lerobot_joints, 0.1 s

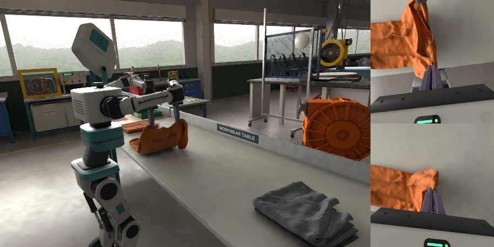R joints 99 29 -89 88 -86 95 -113, 514 -134 1032, 7 -1 -100, -14 -99 0, 3. L joints 110 -5 -93 92 110 -84 89, 324 -108 1032, 0 0 -100, -13 -99 0, 3. Torso joints 387. Base. Camera -431 -1360 1417, 61 75 -25, 76 -65 -5
{"right_j1.pos": 99.3, "right_j2.pos": 29.4, "right_j3.pos": -88.9, "right_j4.pos": 88.0, "right_j5.pos": -85.7, "right_j6.pos": 94.6, "right_j7.pos": -113.4, "right_grip.pos": 3, "left_j1.pos": 109.7, "left_j2.pos": -5.5, "left_j3.pos": -93.1, "left_j4.pos": 92.4, "left_j5.pos": 109.6, "left_j6.pos": -84.3, "left_j7.pos": 88.7, "left_grip.pos": 3, "t1.pos": 386.5, "forward.pos": 0.0, "left.pos": 0.0, "turn_left.pos": 0.0}

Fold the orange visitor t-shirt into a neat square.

{"right_j1.pos": 99.1, "right_j2.pos": 28.4, "right_j3.pos": -88.7, "right_j4.pos": 87.2, "right_j5.pos": -85.8, "right_j6.pos": 94.3, "right_j7.pos": -114.1, "right_grip.pos": 0, "left_j1.pos": 109.8, "left_j2.pos": -4.7, "left_j3.pos": -93.3, "left_j4.pos": 93.1, "left_j5.pos": 109.6, "left_j6.pos": -84.3, "left_j7.pos": 89.4, "left_grip.pos": 4, "t1.pos": 386.5, "forward.pos": 0.0, "left.pos": 0.0, "turn_left.pos": -1.1}
